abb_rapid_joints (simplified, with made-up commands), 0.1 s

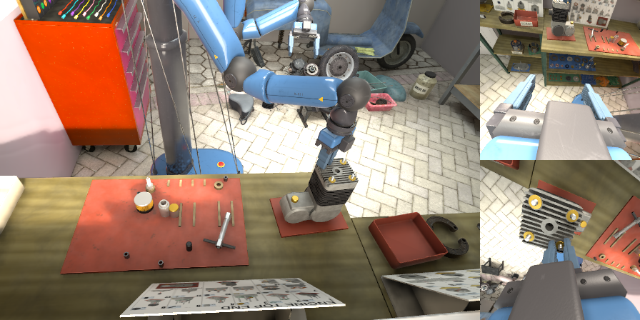R joints 10 38 72 0 -110 14, 635 -318 228, 1 0 -100, -41 -91 0, 17. L joints 30 -6 126 63 -111 -68, 407 190 278, 33 -77 -54, -92 -39 0, 94. Torso joints 775. Base. Camera 612 -946 803, -24 65 -72, 90 43 8
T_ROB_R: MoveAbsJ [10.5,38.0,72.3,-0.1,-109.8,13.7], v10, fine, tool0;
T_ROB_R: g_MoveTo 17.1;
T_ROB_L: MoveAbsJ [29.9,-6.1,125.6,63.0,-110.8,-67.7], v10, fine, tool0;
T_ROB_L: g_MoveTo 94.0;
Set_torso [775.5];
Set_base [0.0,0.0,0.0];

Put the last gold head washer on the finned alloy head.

T_ROB_R: MoveAbsJ [10.6,38.2,71.7,0.3,-109.8,13.7], v30, fine, tool0;
T_ROB_R: g_MoveTo 27.1;
T_ROB_L: MoveAbsJ [29.8,-6.0,125.6,63.0,-110.7,-67.6], v10, fine, tool0;
Set_base [-0.1,0.0,0.0];
